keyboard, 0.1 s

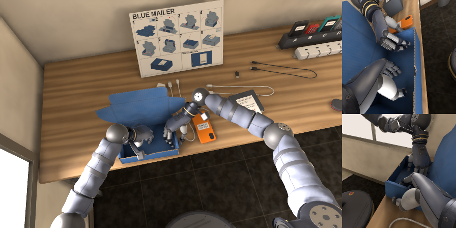R 13 944 338, 0 85 -53, -96 -14 -23, 16, tips 18 30 124, 21 61 125, 4 62 124, -12 63 121, -29 61 109. L -125 954 334, -13 98 -12, -72 -17 -67, 47, tips 15 -16 125, 22 -78 126, 4 -77 125, -12 -78 121, -28 -80 109. Base. Camera 1777, -1 89 45, 100 1 0

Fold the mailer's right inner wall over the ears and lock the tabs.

R> r3 i2 e1 z28 thumb 0 -1 1 index 0 2 1 L> z6
